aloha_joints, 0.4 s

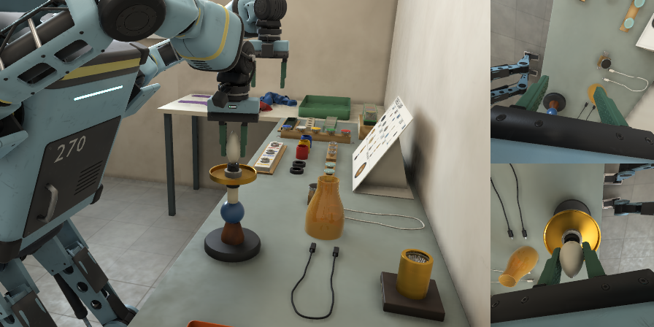R joints 149 -10 -116 84 131 -67 158, 416 109 250, 0 0 -100, -99 -16 0, 33. L joints 158 71 -111 102 108 -107 125, 426 431 361, 1 0 -100, 100 8 1, 74. Torso joints 431. Base. Camera 656 -735 529, -23 91 -33, 97 25 2
[2.753, 1.242, -1.942, 1.783, 1.880, -1.860, 2.189, 0.67, 2.598, -0.169, -2.022, 1.474, 2.284, -1.174, 2.754, 0.30, 0.431, 0.000, 0.000, 0.000]

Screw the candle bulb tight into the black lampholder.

[2.753, 1.241, -1.942, 1.783, 1.880, -1.860, 2.189, 0.67, 2.559, -0.149, -1.983, 1.478, 2.225, -1.204, 2.553, 0.43, 0.431, 0.000, 0.000, 0.000]
